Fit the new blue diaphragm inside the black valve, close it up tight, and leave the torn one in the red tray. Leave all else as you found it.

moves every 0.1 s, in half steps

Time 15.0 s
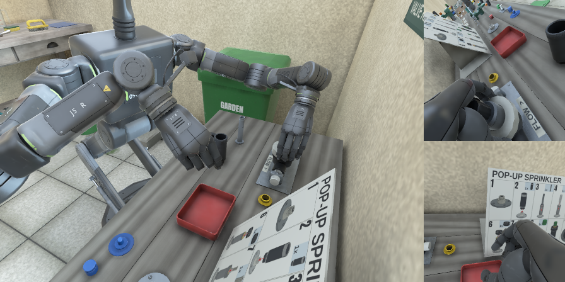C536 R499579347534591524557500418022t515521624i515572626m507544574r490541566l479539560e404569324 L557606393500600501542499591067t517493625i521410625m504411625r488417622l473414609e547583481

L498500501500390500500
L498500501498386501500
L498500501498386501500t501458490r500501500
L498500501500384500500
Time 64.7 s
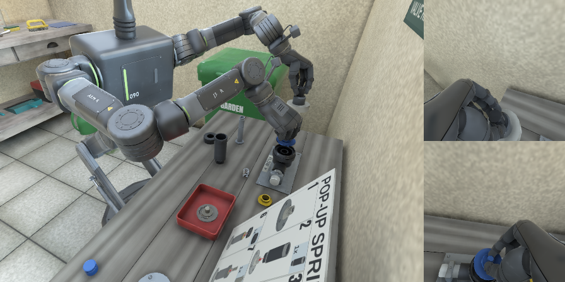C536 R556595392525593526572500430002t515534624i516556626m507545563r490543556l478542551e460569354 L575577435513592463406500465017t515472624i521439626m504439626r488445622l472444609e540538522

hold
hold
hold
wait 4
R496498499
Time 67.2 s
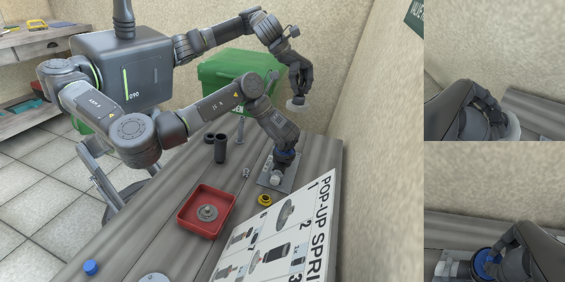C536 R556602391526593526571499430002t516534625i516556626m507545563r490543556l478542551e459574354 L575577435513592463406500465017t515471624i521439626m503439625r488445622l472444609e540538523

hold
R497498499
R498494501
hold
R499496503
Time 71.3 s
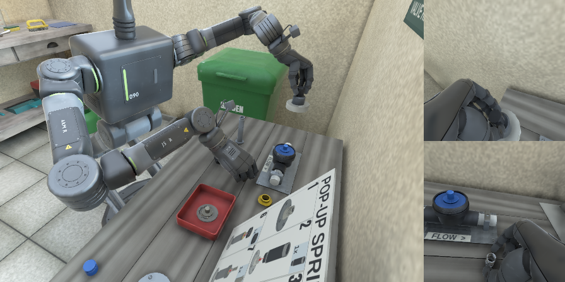C536 R527620381529591530571500430013t515528623i516567625m506544574r490540565l479539559e432588337 L575576435513592463406500465018t514472624i521439625m503439625r488445622l472444609e540538523

Rm500500501r500500501l500500501
Rt500501501i500498501
Ri500497500
Rt500504500i500495500
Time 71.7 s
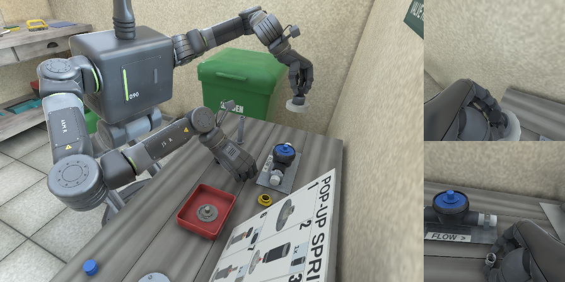C536 R527620381529591530571500430011t515529624i515566625m506544574r490540566l478539560e432588337 L575577435513592463406500465018t514472624i521439625m503439625r488445622l472444609e540538523

Rt500504500i500495500
hold
Rt500503500i501495500
Rt500501500
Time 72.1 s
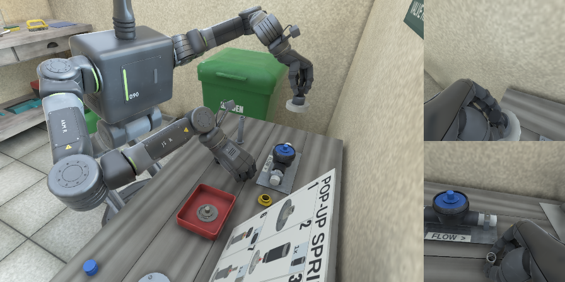C536 R527620381529591530571500430006t515532624i515562626m506544574r490540566l478539560e432588337 L575577435513592463406500465018t514472624i521439625m503439625r488445622l472444609e540538523

Rt500503499i501496499m500500499l501500499
Rt501508497i501493497m500500497r500500497l501500498
Rt501512496i501490496l501500497
R498486501t501511497m500500497r500500497
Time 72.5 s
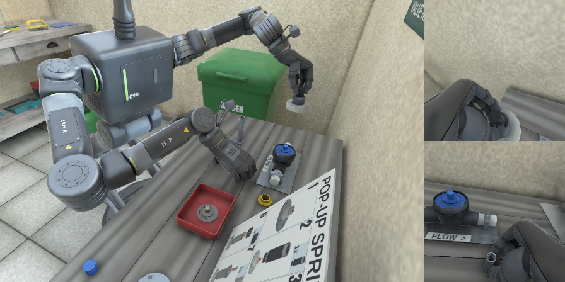C536 R527620381529591530571500430004t516533624i516560625m506544572r490540564l479539558e432588337 L575577435513592463406500465018t514472624i521439625m503439625r488445622l472444609e540538523

R498464501m500500497r500500497l501500497
R498434501m500500497r500500497
R500408500m500500497r500500497l500500498e519446494
R510392505498500501500m500500497r500500497l500500498
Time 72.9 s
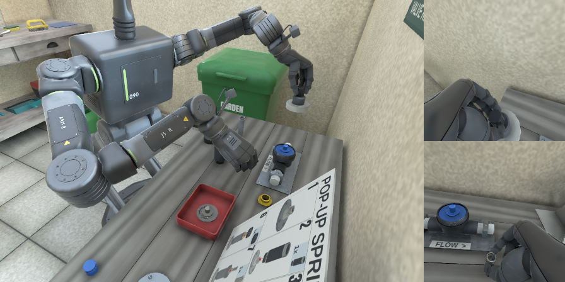C536 R527609381529591530571500430004t516533624i516560625m506544568r490540560l479539555e434583336 L575576435513592463406500465018t514472624i521439625m503439625r488445622l472444609e540538523

R529390512
R555412520m500500497r500501498l500501498
R583440528
R600468535m500500497r500501498e584466559
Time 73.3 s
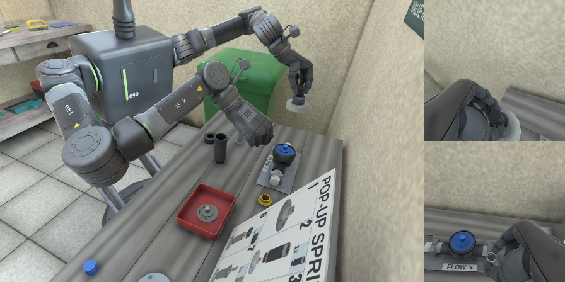C536 R537592385529591529571500430004t516533624i516560625m507544565r490541558l479540552e446572341 L575577435513592464406500465018t514472624i521439625m503439625r488445622l472444609e540538522

R607488537e580474567
R590508532m500501498r499501499l500501499e563488559
R559526521
R528530510
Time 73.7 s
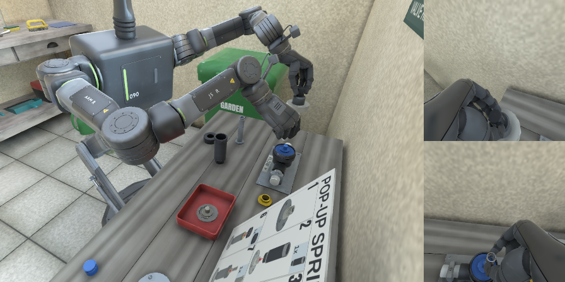C536 R554591391528591529571501430005t516533624i516560625m507545563r490541556l478541551e459569352 L575577435513592463406500465018t514472624i521439625m503439625r488445622l472444609e541538522

R509520501r500502499l500501499
hold
hold
hold
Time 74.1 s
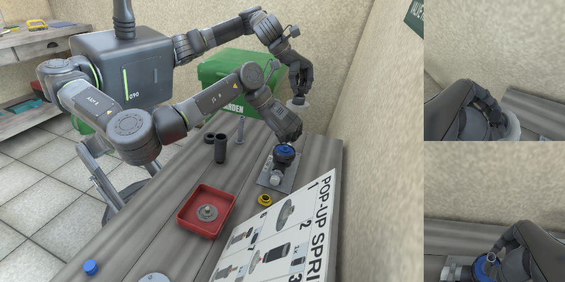C536 R556595392529591529571500430005t516533624i516560625m507545562r490543556l478542550e459570353 L575577435513592463406500465018t514472624i521439625m503439625r488445622l472444609e540538522

R497502499
R495506497
R495510497
R496510499
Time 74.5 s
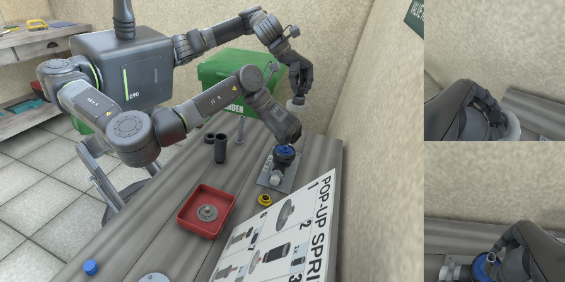C536 R556596391529591529571500430005t516533624i516560625m507545562r490543556l478542550e459571353 L575577435513592463406500465018t514472624i521439625m503439625r488445622l472444609e540538523

R496512501
R496516501
R497518499
R497518499
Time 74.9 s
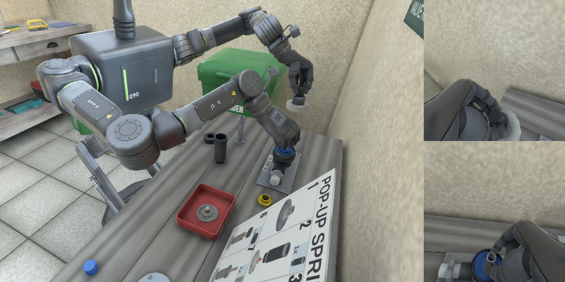C536 R556599391529591529571500430005t516533624i516560625m507545562r490543556l478542550e458573353 L575577435513592463406500465018t514472624i521439625m503439625r488445622l472444609e540538523

hold
hold
R498498501
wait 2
Rt501505499i501495499
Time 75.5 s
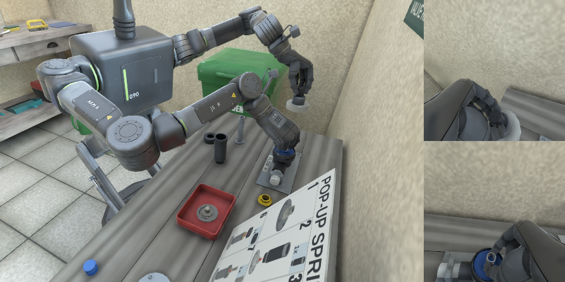C536 R556601391529591529571500430005t516533624i516560625m507545562r490543556l478542550e458574353 L575577435513592463406500465018t514472624i521439625m503439625r488445622l472444609e540538523

R498496501t500501500i500499500
Rt500499500i500501500
R496494501t500498500i500501500
R496494499t500498500i500502500
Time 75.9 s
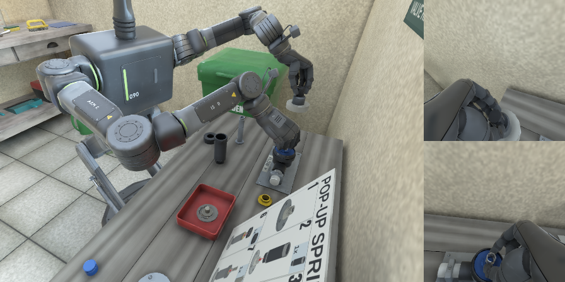C536 R556600392529591529571500430008t515531624i516562625m507545562r490543556l478542550e458574353 L575577435513592463406500465018t514472624i521439625m503439625r488445622l472444609e540538523

R497490499t500497500i500503500
R497484499t500492500i500509500m500499504r500498504l501499503
R498478501t500490500i500510500r500499504l500499503
R498474501m500498507r500498507l501498506
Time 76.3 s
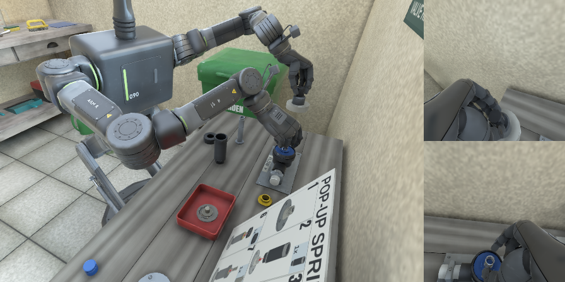C536 R556597391529591529571500430021t515522624i516571625m507544566r490542559l478541553e459573353 L575577435513592463406500465018t514472624i521439625m503439625r488445622l472444609e540538523

R498476501i500504500m500499507r500500504l500499503
R496484501m500500506r500500503
R496492499m500501504r500500502l500500502
Rr500500502
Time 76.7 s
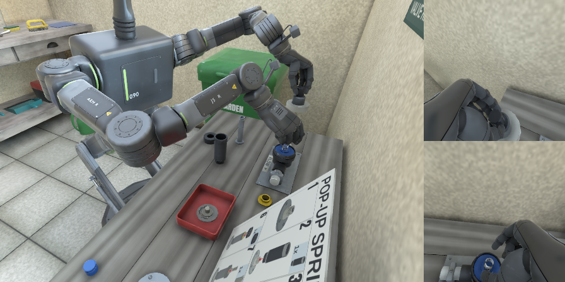C536 R556595391529591529571500430024t515520624i516574625m507544574r490541564l478540557e459571353 L575577435513592463406500465018t514472624i521439625m503439625r488445622l472444609e540538523

R497498499r500500502
Rl501500501
R498486501r500499501l501500501
R496464499e504474501
R485438492500502500500l500499501e498460492 L493498490
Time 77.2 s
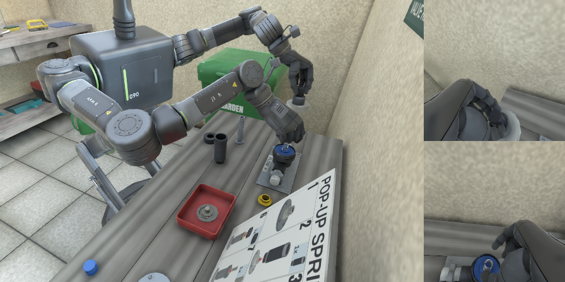C536 R556592391529591529571500430025t515520624i516574625m507544574r490540566l479540559e459569353 L575577435513592463406500465018t514472624i521439625m503439625r488445622l472444609e540538523

R467418477500506500500 L484498471499502498500
R443424460500508500500 L472498446500506500500
R420448442500508500500 L463498424500510500500e512472433
R406476431500508500500 L455498407500512500500e509462417
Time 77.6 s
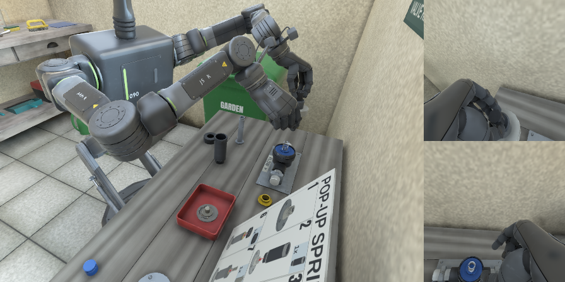C536 R546579384530591528568500426025t515520624i516574625m507544574r490540566l478539559e453563346 L571577426512592463405500469017t514472624i521439625m503439625r488445622l472444609e542534514

R401492427502508499500 L453498400499512498500
R399498427502506499500e408512437 L452498398499512498500
R399500427500506500500e401510441 L452500398500512500500
R400500429500508500500e400508450 L454506403500510500500
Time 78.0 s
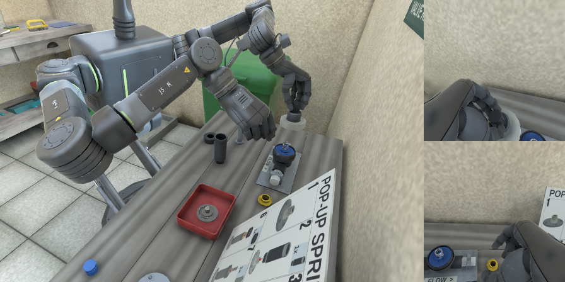C536 R527578369533591527564499423025t515520624i516574625m507544574r490540566l478539559e436565333 L562577405509592462403500477017t514472624i521439625m503439625r488445622l472444609e544528496

R400502429501508502500e398510457 L458524417500510500500
R400500429501508502500 L470538440497508499500
R403498433500508500500 L484548471497506499500
R414498442500506500500 L496538495
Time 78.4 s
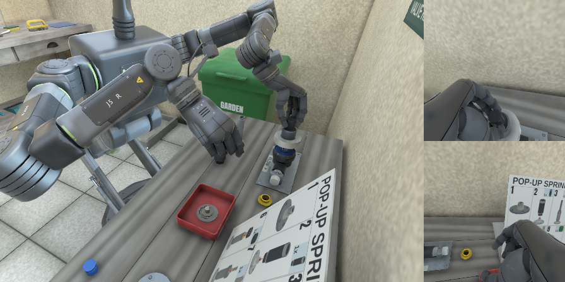C536 R508578355534591525559500419025t515520624i516574625m507544574r490540566l478539559e415568326 L557584392508592462402501482017t514472624i521439625m503439625r488445622l472444609e544530483

R432498452500504500500 L499520504
R456500468
R479498486500502500500 Lt502485496m501504499
hold
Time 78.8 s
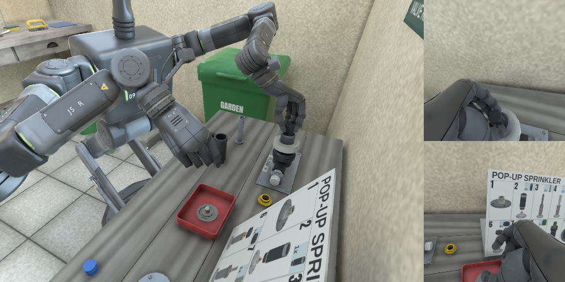C536 R498578348535590524558500418025t515520624i516574625m507544574r490540566l478539559e403568324 L557587392508592461402501482018t514472624i521439625m503439625r488445622l472444609e545531483

hold
hold
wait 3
R499500504 L499498503
hold
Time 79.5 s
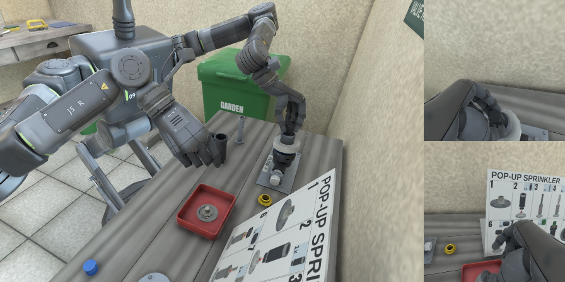C536 R498578348535591524557500418025t515520624i516574625m507544574r490540566l478539559e403568324 L557587392508592461402501482018t514472624i521439625m504439626r488445622l472444609e545531483

hold
L501498502
hold
L499500503
L499504503502500499500
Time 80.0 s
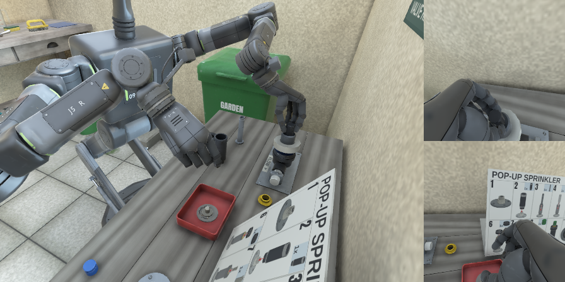C536 R499578348535591524557500418025t515520624i516574625m507544574r490540566l478539559e403568324 L557587393508592461402501482018t514472624i521439625m504439626r488445622l472444609e545531483

L499510503506500498500
L499514503506500498500
L499514503504500499500
L499514503
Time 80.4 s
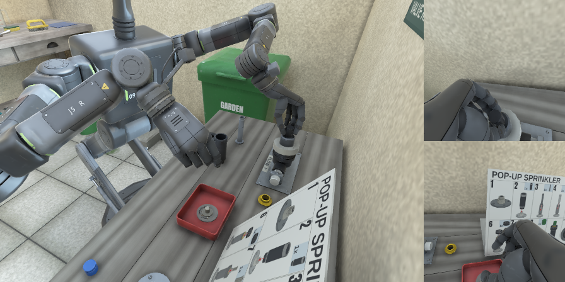C536 R499578348535591524557500418025t515520624i516574625m507544574r490540566l478539559e403568324 L557589393508593464402502482018t514472624i521439625m504439626r488445622l472444609e545532482

L499514503
L498516501
L498514501
hold
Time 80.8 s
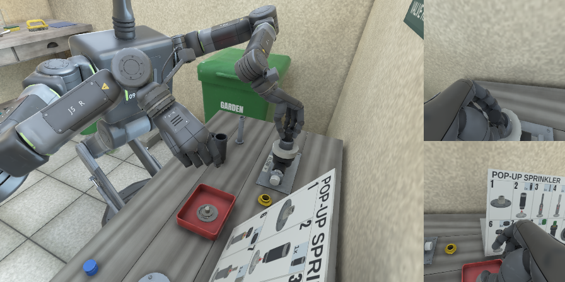C536 R499578348535591524557500418025t515520624i516574625m507544574r490540566l478539559e403568324 L557593393508593464402502482018t514472624i521439625m504439626r488445622l472444609e545534481

hold
hold
L499500503500498500500t501492498i500505498m500502499
L499500503500494500500t500501500i500501500m500501500
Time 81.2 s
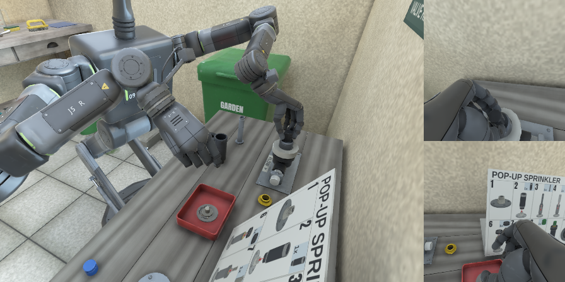C536 R499578348535591524557500418025t515520624i516574625m507544574r490540566l478539559e403568324 L557593393508593464402502482018t515472624i521439626m504439626r488445622l472444609e545534481

L498500501500494500500i500499500m500499500r500499500l500499500
L498500501501492502500t500501500i500499500m500498500r500498500l500498500e494490489
Re500494500 L498500501505488503500t500501500i500498500m500497500r500497500l500497500e493490479
L498498501510484505500t500503500i500498500m500497500r500496500l500496500
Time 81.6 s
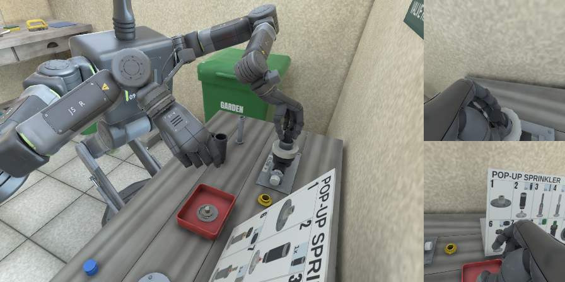C536 R499578348535591524557500418025t515520624i516574625m507544574r490540566l478539559e404569324 L557593393510594466403501476022t515474624i521436626m504437625r488443622l472442609e545533478

L497498499510482505500t500508500i500490500m500490500r500491500l500489500
L500500500511482507500t500512500i500486500m500486500r500481500l500482500
R500498500 L499502498513482506500t500515500i500484500m500483500r500477500l499481501
L499502498513482506500t500516500i500484500m500483500r500482500l500481500
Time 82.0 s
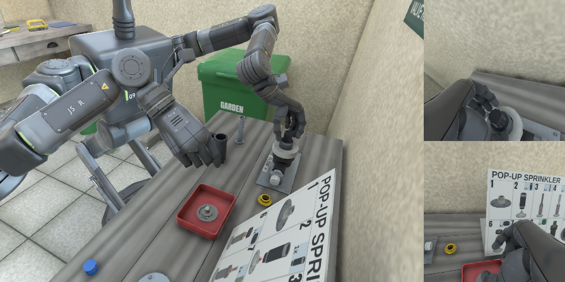C536 R499578348535591524557500418025t515520624i516574625m507544574r490540566l478539559e403568324 L557594393509596475406499465049t515486625i521422626m504422626r487424622l472423610e543532472

L499504498513482506500t500516500i500484500m500484500r500481500l501484498
L500504500511484507500t501509500
L500504500513484506500l500494498
L500504500513482506500
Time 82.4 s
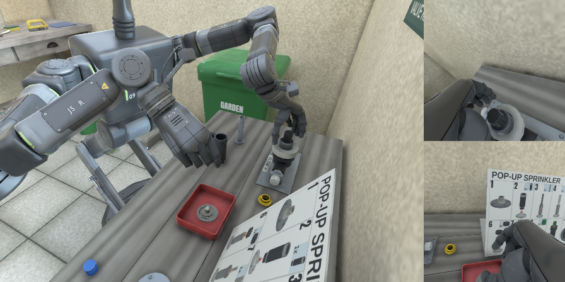C536 R499578348535591524557500418025t515520624i516574625m507544574r490540566l478539559e403568324 L557595393507598484411498454079t515500625i521406626m504406626r487406622l472407608e541533465

L499506498513482506500l500498499
L499508498511484507500
L500508500511484507500
L498508501513482506500
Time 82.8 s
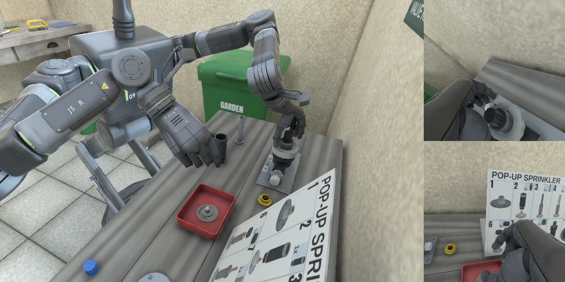C536 R499578348535591524557500418025t515520624i516574625m507544574r490540566l478539559e403568324 L557597393503600492418498443079t515500625i521406626m504406626r487405622l473407608e540535459

L500510500512482505500e484504463
L499512498512484505500e481498466
L500510500e486496477
L498510501503496501500e491496486
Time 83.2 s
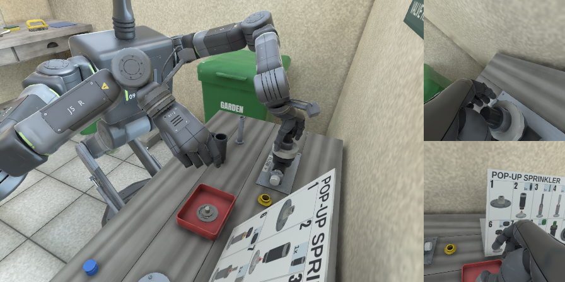C536 R499578348535591524557500418025t515520624i516574625m507544574r490540566l478539559e403568324 L557599392500600500424500435079t515500625i521406626m504406626r487405622l473408608e537535453

L499512503e497498499
L501514502e499502496
L499516503
R499500503 L499518503
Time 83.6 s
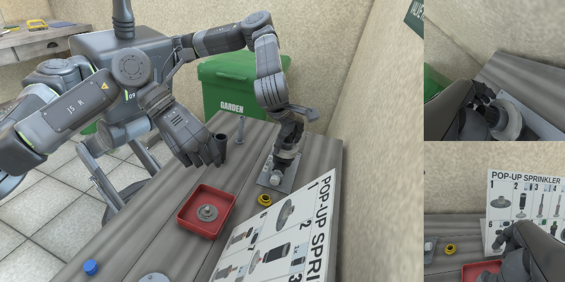C536 R499578348535591524557500418025t515520624i516574625m507544574r490540566l478539559e403568324 L557602392500600500424500435079t515500625i521406626m504406626r487405622l473408608e536535452

L499514503
L499510503
hold
hold
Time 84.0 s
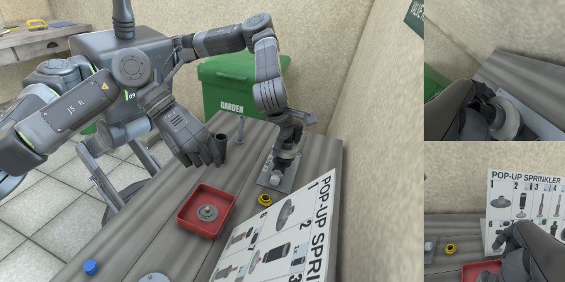C536 R499578348535591524557500418025t515520624i516574625m507544574r490540566l478539559e403568324 L557604392500600500424500435079t515500625i521406626m504406626r487405622l473408608e537537452

hold
L501498502500502500500t500498500m500503500r500502500l500504501
L501498502500504500500t500496500i500502500m500505500r500504500l500506501
L499498503500506500500l499505501
L499498503500506500500t499501500i500502500m500505500r500504500l499500499
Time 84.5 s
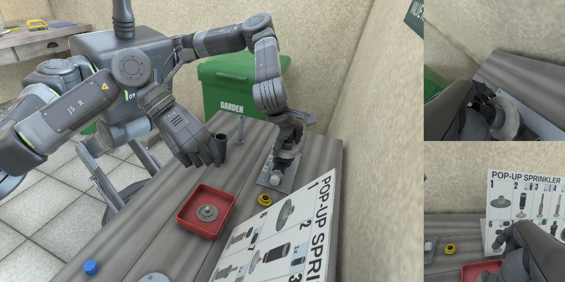C536 R499578348535591524557500418025t515520624i516574625m507544574r490540566l478539559e403568324 L557604392500600500423500437074t516498625i521408626m504410626r487409622l474417611e537537452

L499498503500506500500i500502500m500505500r500504500l499498498
L501498502500506500500m500500499r500504500
L498498501500506500500i500502500m500499500r500504500
L498498501500514500500i500502500r500504500l500503500
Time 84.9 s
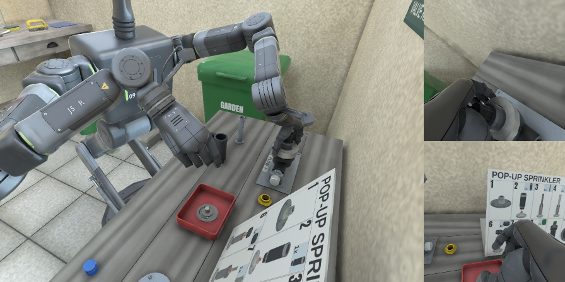C536 R499578348535591524557500418025t515520624i516574625m507544574r490540566l478539559e403568324 L557604393500600501420500440074t515500625i521410626m504412625r488414622l473415609e537536453

L498498501498550501500t500501500i500502499r500505500l500506500
L501498502498590501500t500494501i500501500m500502500r500500499l500497500e523476570
L499498503498614501500t501476500i500510500m500507499r500498500
L497498503500620500500t502461495i500518500m501511498
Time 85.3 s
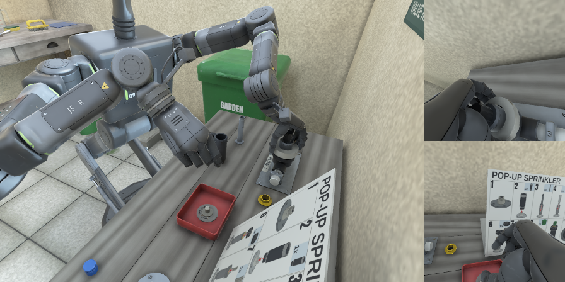C536 R499578348535590524557500418025t515520624i516574625m507544574r490540566l478539559e403567324 L557604392500600500401500486070t515496625i521411626m503412626r488416621l472414609e541533464

L499500503500620500500t502457493i499522499m501513498e531506603
L499500503498618501500t501459492i499524498m501515498r500501500l500501500
L501500502498612501500i499525498m501516498r500502500l500502500
L501500502498606501500e511516574
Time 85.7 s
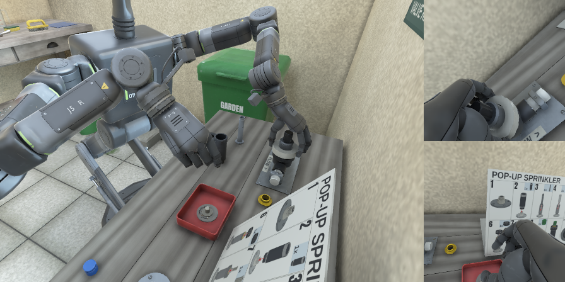C536 R499578348535591524557500418025t515520624i516574625m507544574r490540566l478539559e403568324 L557604393500600501421499562068t516493625i521410626m504411625r488416622l473414609e546536484

L501498502498596501500
L501498502498586501500
L500498500498578501500
L498498501500578500500
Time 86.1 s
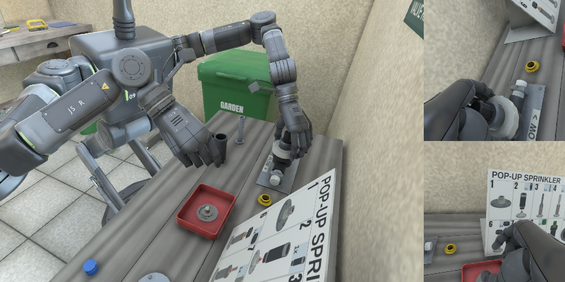C536 R499578348535591524557500418025t515520624i516574625m507544574r490540566l478539559e403568324 L557605393500600500471500596068t515493625i521410626m504411625r488416622l473415609e548540493

L498498501500580500500e515574500
L498498501500584500500e514590485
L498498501500592500500e509598463
L498498501499604498500e502582434
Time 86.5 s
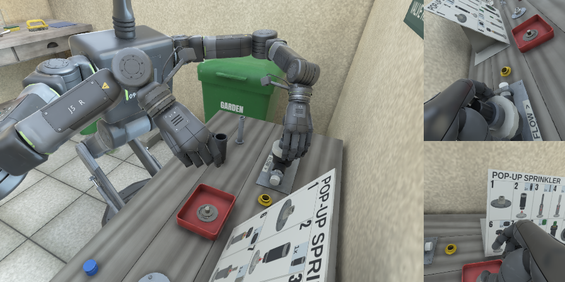C536 R499578348535591524557500418025t515520624i516574625m507544574r490540566l478539559e403568324 L557605392500600501527499596068t515494625i521410626m504411625r488416622l473415609e550556490

L499500503500614500500
L498500501500620500500
L498498501498596501500
L496498501498554501500
